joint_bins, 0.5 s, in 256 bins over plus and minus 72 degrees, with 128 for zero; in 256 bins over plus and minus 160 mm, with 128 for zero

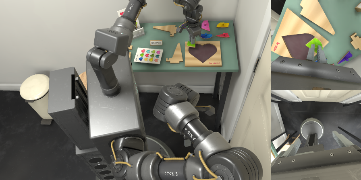R joints 131 27 -69 143 -77 52 -140, 276 -155 258, 0 0 -100, 0 -100 0, 110. L joints 121 57 -125 108 -78 13 -32, 471 439 59, 1 1 -100, -18 98 0, 11. Torso joints 596. Base. Camera 173 -572 1152, -4 57 -82, 98 -14 -15

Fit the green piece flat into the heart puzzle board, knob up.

128 128 128 128 128 128 128 255 124 125 133 131 128 126 168 0 128 128 128 128
